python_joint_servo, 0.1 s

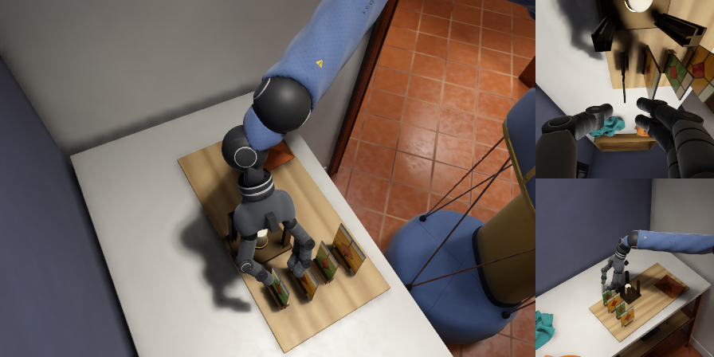R joints 113 -4 -118 70 -34 52 -17, 793 352 179, -30 47 -83, -89 -45 6, 36, tips 0 -30 176, 15 28 178, -15 29 178. Torso joints 599. Base. Camera 849 629 960, -3 -52 -85, -100 -4 5
arm.servo_j([1.975, -0.062, -2.056, 1.214, -0.586, 0.914, -0.297])
arm.gripper.move(0.036)
arm.move_thumb(0.000, -0.030, 0.176)
arm.move_index(0.015, 0.028, 0.178)
arm.move_middle(-0.015, 0.029, 0.178)
torso.move(0.599)
base.move(0.000, 0.000, 0.000)

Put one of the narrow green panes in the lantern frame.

arm.servo_j([1.954, -0.071, -2.078, 1.188, -0.546, 0.960, -0.374])
arm.gripper.move(0.037)
arm.move_thumb(0.000, -0.031, 0.176)
